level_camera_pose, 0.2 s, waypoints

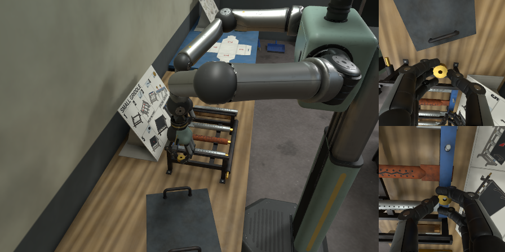R -33 824 1066, 0 100 1, -99 0 11, 22, tips 0 -15 142, 23 -2 138, 0 25 147, -23 -4 137. L -39 766 790, 0 100 0, -97 1 23, 24, tips 0 18 145, 23 -13 145, 0 -23 148, -23 -13 145. Base. Camera 933, 0 62 79, 100 1 0
R492706517500600501401500511022t500500500i500500500m500500500r500500500 L490691447500600500403501523024t500500500i500500500m500500500r500500500 B500500500

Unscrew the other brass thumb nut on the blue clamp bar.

R490705517500600500404500472008t500532480i500499501m500465487r500500501 L490697447500600500403501522009t500496499i500499500m500512497r500498501
